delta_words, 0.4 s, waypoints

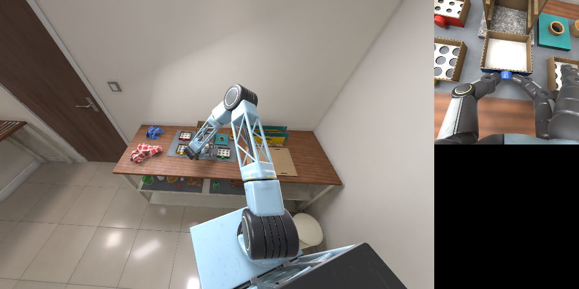R -133 937 768, 11 76 64, 99 -10 -6, 17, tips 0 -23 175, 30 112 167, 0 18 177, -30 112 167. Camera 1780, 0 74 67, 100 0 0

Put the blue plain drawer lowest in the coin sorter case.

R right 1 away 15 tipnear 1 ccw 1 close 15t500526488i500487508m500461478r500487508
